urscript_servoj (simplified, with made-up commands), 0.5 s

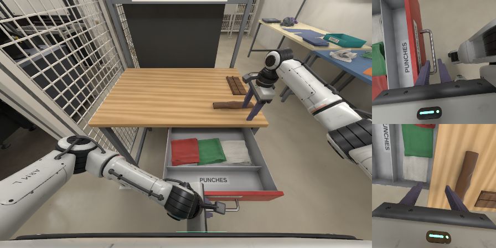R joints 67 33 -49 65 58 -101 -70, 603 -305 947, 8 0 -100, 100 1 8, 76. L joints 59 13 -110 119 38 -63 26, 219 -89 784, 5 -40 -91, -100 0 -5, 25. Torso joints 405. Base. Head 0 49. Camera 148 0 1372, 66 0 -75, 0 -100 0
right: servoj([1.1639, 0.5679, -0.8493, 1.1365, 1.0086, -1.7585, -1.2140])
right: rq_move(103)
left: servoj([1.0314, 0.2323, -1.9143, 2.0711, 0.6575, -1.1006, 0.4580])
left: rq_move(204)
set_torso([0.405])
set_base([0.000, 0.000, 0.0000])
set_head([-0.0006, 0.8498])

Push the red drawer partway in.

left: servoj([1.0042, 0.2137, -1.9262, 2.0232, 0.6339, -1.0783, 0.4529])
set_base([0.000, 0.000, -0.0001])
set_head([-0.0006, 0.8487])
